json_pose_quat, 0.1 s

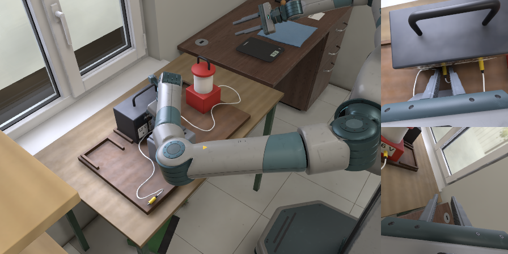R 725 -388 980, 84 37 -40, 54 -46 70, 39. L 739 204 825, 34 -3 -94, -9 -100 0, 26. Base. Camera 64 918 1741, 42 -59 -69, -82 -57 -2
{"right": {"position": [0.725, -0.388, 0.980], "rotation": [0.125, 0.669, 0.505, 0.531], "gripper": 0.039}, "left": {"position": [0.739, 0.204, 0.825], "rotation": [0.008, 0.984, -0.045, 0.174], "gripper": 0.026}, "base": [0.000, 0.000, 0.000]}

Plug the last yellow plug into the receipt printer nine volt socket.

{"left": {"position": [0.728, 0.216, 0.856], "rotation": [0.002, 0.984, -0.017, 0.179]}}
